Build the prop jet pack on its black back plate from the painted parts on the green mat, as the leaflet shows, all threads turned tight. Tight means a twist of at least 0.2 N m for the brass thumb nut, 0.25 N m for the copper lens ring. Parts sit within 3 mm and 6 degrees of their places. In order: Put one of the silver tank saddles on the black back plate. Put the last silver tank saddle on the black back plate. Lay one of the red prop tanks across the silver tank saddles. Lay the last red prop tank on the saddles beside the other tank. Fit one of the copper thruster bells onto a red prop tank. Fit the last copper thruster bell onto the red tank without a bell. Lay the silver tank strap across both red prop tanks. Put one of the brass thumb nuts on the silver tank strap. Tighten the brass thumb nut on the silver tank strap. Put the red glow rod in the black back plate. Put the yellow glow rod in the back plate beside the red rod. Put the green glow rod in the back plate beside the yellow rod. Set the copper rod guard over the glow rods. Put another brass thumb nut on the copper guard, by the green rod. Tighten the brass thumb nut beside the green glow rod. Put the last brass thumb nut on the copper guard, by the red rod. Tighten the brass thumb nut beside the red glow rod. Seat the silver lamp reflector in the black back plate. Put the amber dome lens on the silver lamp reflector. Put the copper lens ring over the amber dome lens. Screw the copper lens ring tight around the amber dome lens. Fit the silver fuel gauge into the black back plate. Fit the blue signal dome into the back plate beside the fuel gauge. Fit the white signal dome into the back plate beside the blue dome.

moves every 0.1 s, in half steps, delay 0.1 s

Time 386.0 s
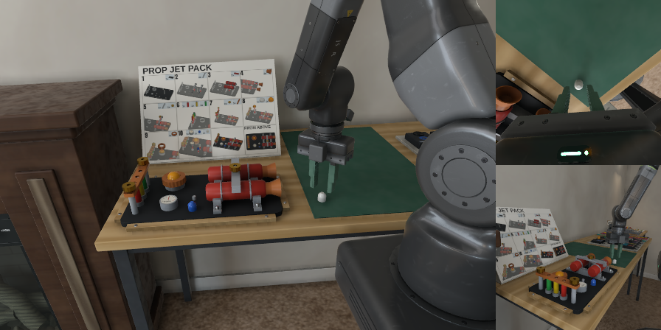C527 R540602408500600500579500439032e539455380

R502526499
hold
R502502499
hold
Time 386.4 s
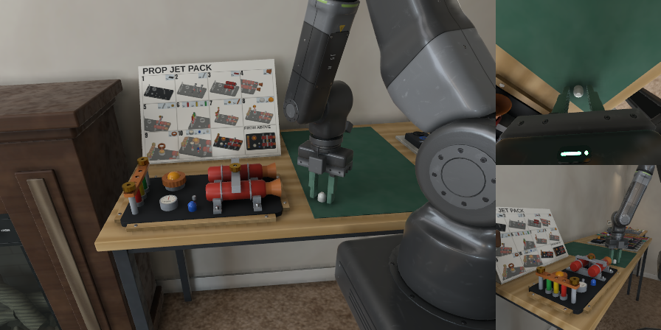C527 R540608408500600500579500439032e535460386

hold
R501500497500500500468
hold
hold
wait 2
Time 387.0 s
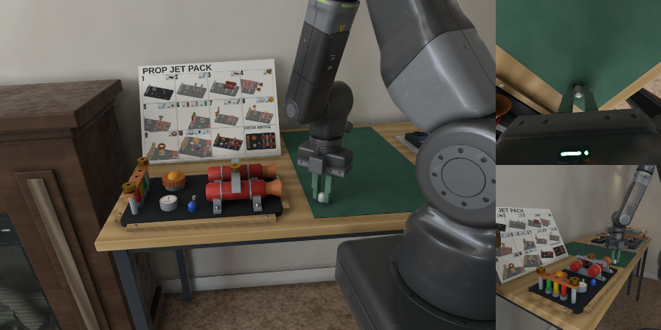C527 R540608408500600500579500439017e535460386

hold
R500496500
R500478500
R496458500
R478442498
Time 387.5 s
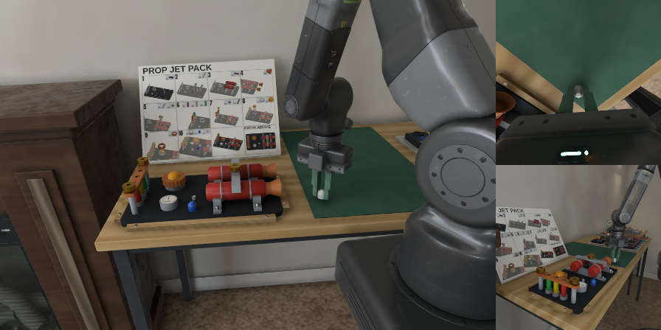C527 R540606409500600500579500438017e536458384

R455434500
R432440503500502500500
R417452502
R406464502500502500500
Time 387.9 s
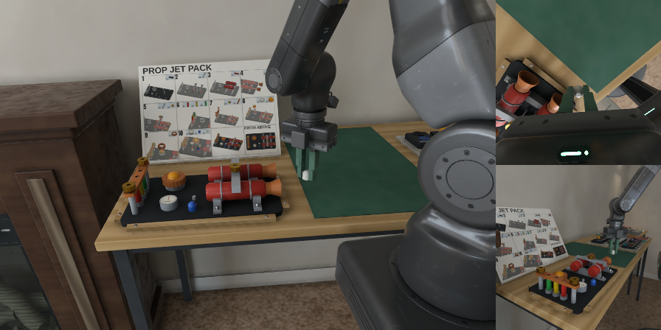C527 R528592409500600500578500438017e539451371

R402474502500504500500
R400482503
R401484504499502503500
R403484504499502503500
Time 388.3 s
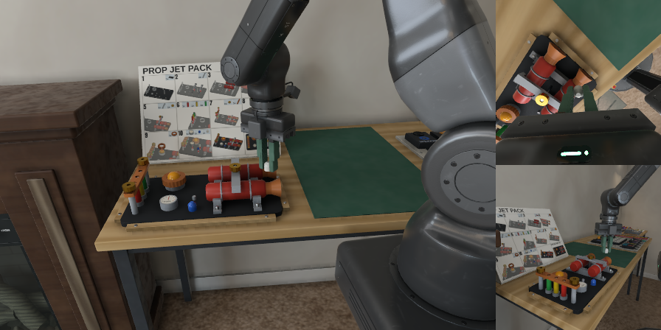C527 R509587409501600500577499436017e533451365

R403486504501502502500
R400490503501502502500
R400496503500504500500
R405514503
